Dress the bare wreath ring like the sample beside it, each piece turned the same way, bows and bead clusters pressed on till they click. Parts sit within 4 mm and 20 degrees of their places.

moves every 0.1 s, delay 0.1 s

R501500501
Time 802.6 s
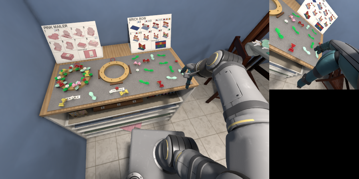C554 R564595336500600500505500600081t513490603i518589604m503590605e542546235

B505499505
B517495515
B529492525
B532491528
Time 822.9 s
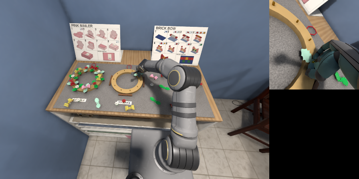C555 R509654398500600500480500598007t515524591i515552591m505537556e545568311

Rm500500505
R501499500m500500505
R502493501m500500504
R505483502500499500500
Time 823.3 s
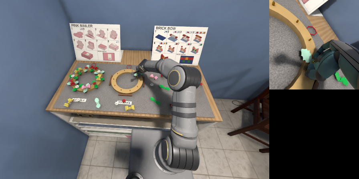C555 R509654398500600500480500598010t515523591i515555591m505536560e545568311

R519478510500497500500
R540483521500493500500
R561491532500490500500
R572497539500488500500
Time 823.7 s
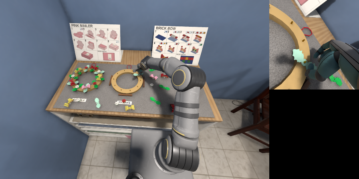C555 R513649401500600500477500597010t514523591i515555591m505536562e550568311

R572498539500488500500
R565499534501489501500
R550500525501491501500
R531500514
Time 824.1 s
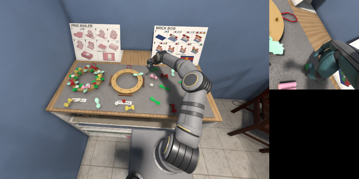C555 R534648413500600499465501594010t514523591i515555591m505536562e564581316

hold
hold
R501500500
hold
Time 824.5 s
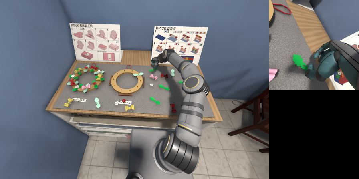C555 R542648416500600500460500592010t514523591i515555591m505536562e567587317

R500502500
R500512501
R501523501
R501527501e503517504
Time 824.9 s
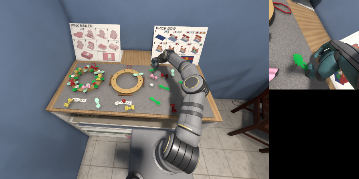C555 R542650416500600500460500592010t514523591i515555591m505536562e567588317

R501525501e502516504
R501519500
R501514500
R500508500
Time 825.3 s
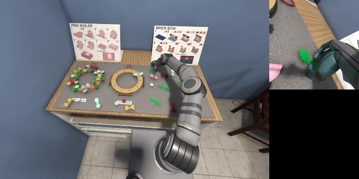C555 R542657417500600500460500592010t514523591i515555591m505536562e567592318

hold
hold
Rt500503500i500498500
Rt500505500i500496501
hold
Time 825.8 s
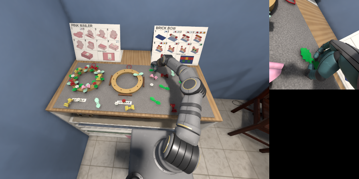C555 R542659417500600501460499592010t514523590i515555591m505536562e567593319

Ri500495500
Rt500499499i500499499
Rt500501498i500497498m500500498
Rm500500497
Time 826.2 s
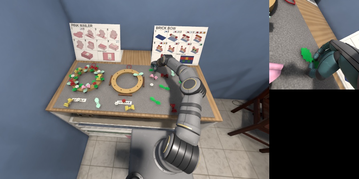C555 R542658417500600501460499592006t514526590i515552591m505536562e567593319

hold
Rm500500497
Rt501502500m500500497
hold
hold
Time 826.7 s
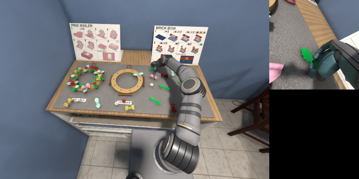C555 R542659417500600501460499592006t514526590i515552591m505537558e567593319

R499488499500499500500
R493476498500497500500
R475465495500492500500
R455462492500487500500t500502499i500498500m500501499
